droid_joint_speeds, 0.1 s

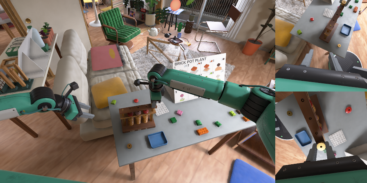R joints 72 18 -87 86 -107 86 -30, 596 -19 962, 0 0 -100, 99 14 0, 26. L joints 58 80 -80 129 -108 41 -1, 469 285 1011, 36 -45 -82, -78 -62 0, 49. Torso joints 760. Base. Head 7 47. Camera 134 12 1550, 67 8 -73, 12 -99 0

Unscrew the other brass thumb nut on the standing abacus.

[0.12, 0.00, -0.16, 0.00, 0.12, -0.12, -1.98, 1.00, 0.00, 0.00, 0.00, 0.00, 0.00, 0.00, 0.00, 0.55, 0.000, 0.000, 0.000, 0.00, 0.00, 0.00]
